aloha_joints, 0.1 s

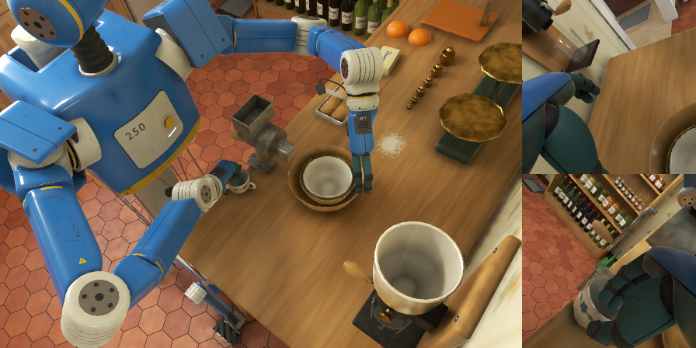R joints 79 41 -103 134 -135 23 -155, 250 71 65, -5 16 -98, -21 96 17, 25, tips 15 27 124, 21 67 125, 4 67 126. L joints 31 59 -13 111 80 -78 -11, 539 232 203, 1 -2 -100, -64 77 -2, 96, tips 15 31 112, 21 -124 112, 4 -124 114. Torso joints 645. Camera 774 -250 989, -43 36 -83, 78 61 -14
[0.544, 1.036, -0.229, 1.943, 1.404, -1.367, -0.194, 1.00, 0.015, 0.031, 0.112, 0.021, -0.124, 0.112, 0.004, -0.124, 0.114, 1.373, 0.720, -1.799, 2.336, -2.361, 0.410, -2.700, 0.26, 0.015, 0.027, 0.124, 0.021, 0.067, 0.125, 0.004, 0.067, 0.126, 0.645]

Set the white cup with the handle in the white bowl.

[0.544, 1.036, -0.228, 1.943, 1.404, -1.367, -0.195, 1.00, 0.015, 0.031, 0.112, 0.021, -0.124, 0.111, 0.004, -0.124, 0.113, 1.341, 0.703, -1.806, 2.311, -2.387, 0.410, -2.707, 0.26, 0.016, 0.027, 0.124, 0.022, 0.067, 0.125, 0.004, 0.067, 0.126, 0.645]
